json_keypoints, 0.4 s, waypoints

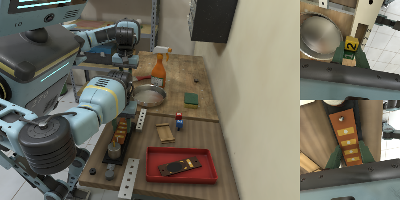R 440 -37 43, 0 -1 -100, -100 -10 0, 43. L 379 203 127, 0 0 -100, -100 -9 0, 27. Base. Camera 655 -587 563, -16 82 -55, 97 22 4
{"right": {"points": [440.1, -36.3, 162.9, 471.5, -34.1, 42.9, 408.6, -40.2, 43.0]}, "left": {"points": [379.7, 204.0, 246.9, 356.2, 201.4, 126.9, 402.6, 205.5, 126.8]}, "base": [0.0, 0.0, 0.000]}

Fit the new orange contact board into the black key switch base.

{"right": {"points": [440.2, -36.3, 153.6, 469.1, -34.4, 33.5, 411.2, -40.0, 33.6]}, "left": {"points": [379.7, 204.0, 247.0, 359.4, 201.6, 127.0, 399.6, 205.2, 126.9]}, "base": [0.1, 0.0, 0.000]}
